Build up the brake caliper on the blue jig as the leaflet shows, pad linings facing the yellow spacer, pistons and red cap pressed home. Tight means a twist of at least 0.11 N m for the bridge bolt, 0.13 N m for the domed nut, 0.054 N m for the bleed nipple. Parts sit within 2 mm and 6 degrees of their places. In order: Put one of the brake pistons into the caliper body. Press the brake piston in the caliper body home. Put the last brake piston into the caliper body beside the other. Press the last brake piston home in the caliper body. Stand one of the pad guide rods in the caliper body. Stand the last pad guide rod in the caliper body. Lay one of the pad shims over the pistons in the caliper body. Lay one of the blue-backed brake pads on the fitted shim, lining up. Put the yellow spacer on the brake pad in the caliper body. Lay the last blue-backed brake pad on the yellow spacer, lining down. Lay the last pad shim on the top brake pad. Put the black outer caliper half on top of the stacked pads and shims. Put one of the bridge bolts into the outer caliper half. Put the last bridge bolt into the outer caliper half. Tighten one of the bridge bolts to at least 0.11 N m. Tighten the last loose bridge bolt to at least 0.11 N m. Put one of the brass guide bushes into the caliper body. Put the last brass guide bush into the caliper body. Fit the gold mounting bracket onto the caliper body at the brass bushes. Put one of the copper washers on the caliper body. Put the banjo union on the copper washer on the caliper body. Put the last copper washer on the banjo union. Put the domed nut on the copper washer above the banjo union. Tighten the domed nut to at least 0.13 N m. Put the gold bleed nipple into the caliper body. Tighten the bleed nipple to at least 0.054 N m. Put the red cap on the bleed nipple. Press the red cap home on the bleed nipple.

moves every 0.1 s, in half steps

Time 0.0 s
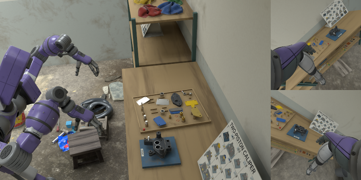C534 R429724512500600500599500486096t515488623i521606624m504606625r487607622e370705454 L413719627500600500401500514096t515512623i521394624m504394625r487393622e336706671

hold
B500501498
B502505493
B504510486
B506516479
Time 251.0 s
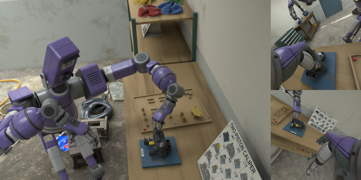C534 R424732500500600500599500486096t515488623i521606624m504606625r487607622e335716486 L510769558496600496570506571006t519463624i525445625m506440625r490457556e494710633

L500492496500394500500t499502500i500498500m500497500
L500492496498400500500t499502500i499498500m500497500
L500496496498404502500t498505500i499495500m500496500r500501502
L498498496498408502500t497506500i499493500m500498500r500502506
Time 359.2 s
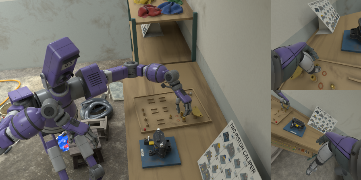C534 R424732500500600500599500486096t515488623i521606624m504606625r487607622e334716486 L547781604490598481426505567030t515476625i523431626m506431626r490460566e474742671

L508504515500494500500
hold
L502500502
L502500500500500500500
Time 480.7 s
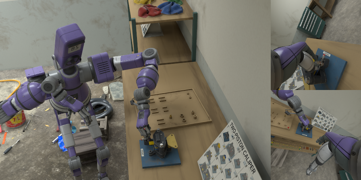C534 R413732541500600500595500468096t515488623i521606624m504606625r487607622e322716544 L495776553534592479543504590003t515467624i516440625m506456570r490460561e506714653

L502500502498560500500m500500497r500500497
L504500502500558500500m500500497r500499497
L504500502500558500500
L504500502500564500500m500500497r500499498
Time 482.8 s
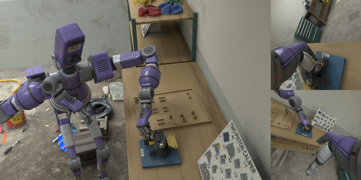C534 R413732541500600500595500468096t515488623i521606624m504606625r487607622e322716544 L495776553533592477549504587010t516471624i516436624m506456564r490458556e505710654

L498500496500436500500t499501500i499499501m500500506r500501505e504524483
L501498494498428500500m500502505r500502506e505536473
L503498492498422500500m500500506r500502506e498524450
L501500492500406498500m500500505r500501505e486502415
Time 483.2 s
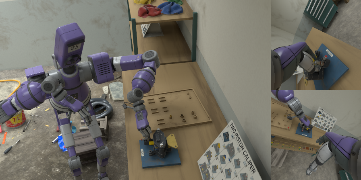C534 R413732541500600500595500468096t515488623i521606624m504606625r487607622e322716544 L495776552540592496500504600011t516472624i515434626m506458570r490460563e506715648

L501500490500390498500m500499504e471484385
L501500490500384498500e459490374
L503500492500394498500m500499502e454500384
L502500496502436498500e470506431
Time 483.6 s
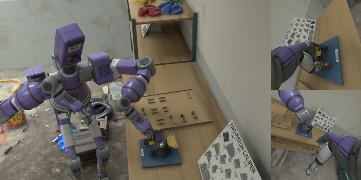C534 R413732541500600500595500468096t515488623i521606624m504606625r487607622e322716544 L495776552532591524432505573011t516472624i515435626m506457573r490460566e499714625

L500500500
hold
L500500502500500500500
hold
Lt499497500i500504500
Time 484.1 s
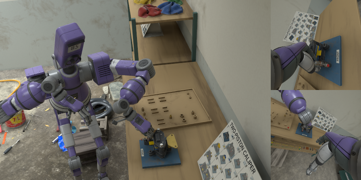C534 R413732541501600500595500468096t515488623i521606624m504606625r487607622e322716544 L495776552532591526429505570011t516472624i515435626m506456574r490460566e497714622

L500500498500502500500t500496500i501506500
L500498498500504500500t500496500i501506500
L500498498500502500500t500496500
L500500500500510500500t500497499i500504498
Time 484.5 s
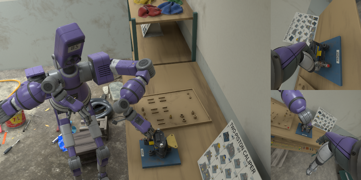C534 R413732541501600500595500468096t515488623i521606624m504606625r487607622e322716544 L495775552532591526430505571006t515469625i516439626m506456574r490460566e498714622

L498502504500550500500t501491497i502510496m500500498r500499498
L499502508500592502500t502485495i503516494m500500497r500500497
L499500510500614502500t502483494i503516494
L499500510498614500500m500500497r500500497
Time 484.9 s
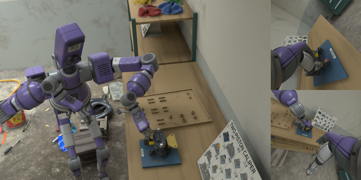C534 R413732541501600500595499468096t515488623i521606624m504606625r487607622e322716544 L495776552541591502486504599004t516468624i517441625m506456571r490460563e504715638

L499500508498598500500t500484495m500500497r500500497
L501500506500580502500m500500497e507496564
L503500506500572502500m500500497r500500497
L502500504498568502500
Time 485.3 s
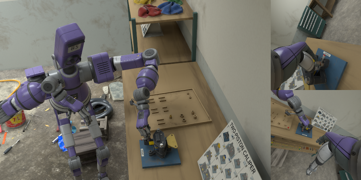C534 R413732541501600500595500468096t515488623i521606624m504606625r487607622e322716544 L495776553535591480542504591004t515468624i516441625m507456568r490460559e506715653

L504500504498562500500t501484495m500500497r500499497
L506500501500558500500
L506500501500556500500m500500497
L506500501500564500500m500500497r500499499
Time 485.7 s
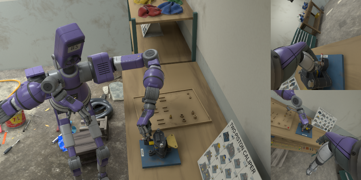C534 R413732541501600500595499468096t515488623i521606624m504606625r487607622e322716544 L495776553524591467575504566004t516467624i516441625m507456565r490459557e507717655

L506500501500574500500
L506500499500578500500
L504500500498556502500m500499499r500499499
L502500498498526502500
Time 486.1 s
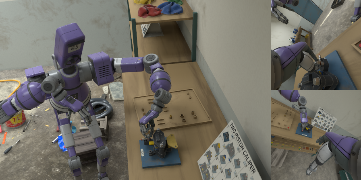C534 R413732541500600500595500468096t515488623i521606624m504606625r487607622e322716544 L496776553507591459596506528004t517467624i517441625m507455563r490458556e507721648

hold
hold
Lt500487496i502513496
L500498498502496500500t500494498i501506498
L498498496502470498500t500501500i500499500
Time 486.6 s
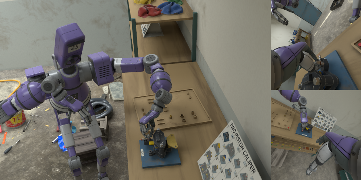C534 R413732541501600500595500468096t515488623i521606624m504606625r487607622e322716544 L496776553506591459596506528005t517467624i517440625m507455562r490457556e507721647

L496500496502440498500
L494500499500426500500t499502500i499498500
L494500499500432500500t500502500i500498500
L496500496500442500500t500502500e493454509
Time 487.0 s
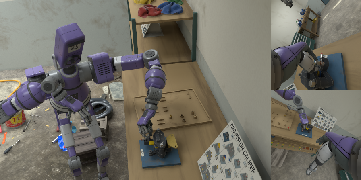C534 R413732541501600500595500468096t515488623i521606624m504606625r487607622e322716544 L495776553524591467574504567009t516470624i516438625m507455562r490457556e507716654

L496500496500446500500i500498500
L496498498500446502500i500499500e496474496
L496500496500444502500e501506490
L500502496500434500500e504526479
